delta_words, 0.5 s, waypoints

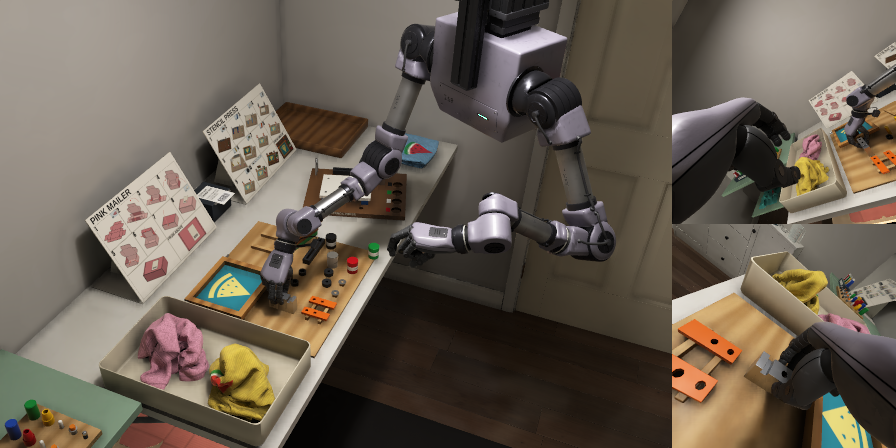R -144 1398 1564, 0 100 0, -39 0 -92, 19, tips 15 31 124, 22 65 125, 5 64 125, -12 41 57, -27 39 53. L 169 1038 1307, -52 84 13, 82 54 -20, 40, tips 15 -19 124, 23 -74 126, 5 -74 125, -11 -40 66, -27 -38 59. Base. Camera 1450, 1 59 81, 100 -1 0

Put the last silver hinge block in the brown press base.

R left 1 up 11 near 1 tipaway 0 close 15t504533485i499484494m500484493r500501499l500501498 L right 0 close 1t500499500i500501500m500500500r500500500l500500500 B500500500
